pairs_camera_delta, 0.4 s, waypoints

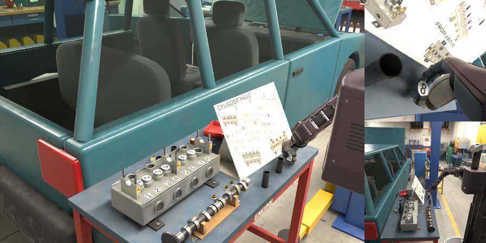R 440 154 1457, 21 85 48, -34 -40 85, 24, tips 12 20 104, 20 56 105, 5 56 105, -8 34 53, -17 33 48. Base. Camera 1559, 2 -91 -41

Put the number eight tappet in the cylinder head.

position x=-25 y=-52 z=-28 rotation rx=+0.1 ry=-5.0 rz=-2.3 grip=-15 thumb thumb_x=+1 thumb_y=+12 thumb_z=-3 index index_x=-1 index_y=-8 index_z=-2 middle middle_x=+0 middle_y=-6 middle_z=-2 ring ring_x=+0 ring_y=+0 ring_z=-2 little little_x=+0 little_y=+0 little_z=-3 | base forward=+0 left=+0 turn_left=+0.0
